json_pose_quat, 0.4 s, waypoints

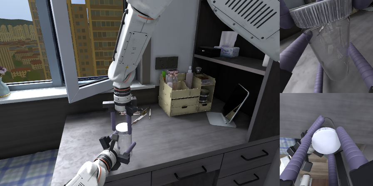R 604 -280 153, 0 0 -100, 13 -99 0, 68. L 619 -292 67, 14 -98 -13, -99 -14 -1, 89. Camera 264 207 550, 44 -82 -37, -88 -47 0
{"right": {"position": [0.604, -0.280, 0.153], "rotation": [0.000, 0.998, 0.066, 0.001], "gripper": 0.068}, "left": {"position": [0.619, -0.292, 0.067], "rotation": [0.429, 0.565, -0.498, 0.498], "gripper": 0.089}}

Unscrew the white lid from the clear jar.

{"right": {"rotation": [0.001, 0.954, 0.299, 0.000], "gripper": 0.057}, "left": {"position": [0.619, -0.292, 0.066], "rotation": [0.426, 0.566, -0.501, 0.497], "gripper": 0.076}}
